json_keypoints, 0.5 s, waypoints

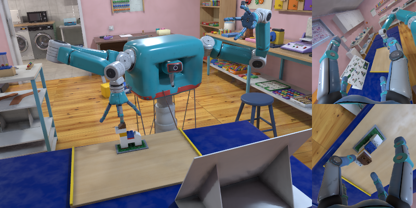R 299 -412 169, -1 1 -100, 97 -26 -1, 52, tips 0 -34 123, 85 0 117, 0 32 123, -83 0 118. L 390 187 518, 19 -98 -7, -96 -20 21, 126, tips 0 73 123, 73 0 123, 0 -73 123, -73 0 123. Base. Camera 1319 -800 658, -81 45 -37, 51 86 -6
{"right": {"points": [299.8, -412.7, 288.8, 264.2, -402.2, 169.1, 334.1, -421.0, 168.6], "thumb": [0.0, -33.6, 123.0], "index": [84.8, 0.0, 116.9], "middle": [0.0, 32.2, 122.9], "ring": [-83.5, 0.0, 118.5]}, "left": {"points": [367.0, 304.4, 526.3, 320.4, 172.0, 532.9, 460.2, 201.9, 502.7], "thumb": [0.0, 72.7, 123.1], "index": [72.8, 0.0, 123.1], "middle": [0.0, -72.8, 123.1], "ring": [-72.8, 0.0, 123.1]}, "base": [0.0, 0.0, 0.000]}

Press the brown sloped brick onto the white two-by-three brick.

{"right": {"points": [294.6, -452.8, 348.3, 270.6, -458.3, 221.6, 360.6, -481.5, 241.2], "thumb": [0.0, -43.8, 122.8], "index": [96.3, 0.0, 108.5], "middle": [0.0, 43.5, 122.4], "ring": [-96.5, 0.0, 108.6]}, "left": {"points": [366.8, 304.5, 526.1, 320.2, 172.1, 532.8, 460.0, 202.0, 502.6]}}
